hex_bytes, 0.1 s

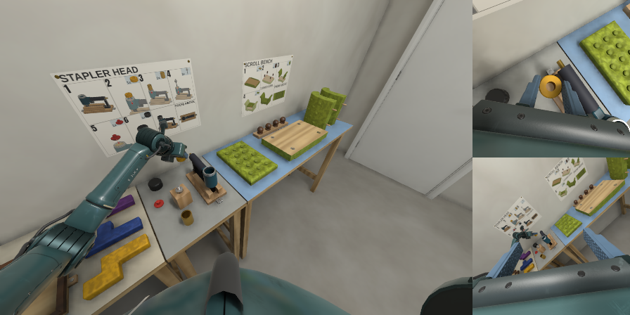R 346 76 75, -41 30 86, 87 41 27, 110. L -239 425 521, 7 79 61, 99 0 -12, 39. Base. Head -3 40. Camera 591, 0 64 77, 100 0 0

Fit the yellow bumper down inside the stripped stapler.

80080080080080080000081A9017787E4805829BC9800800800800800
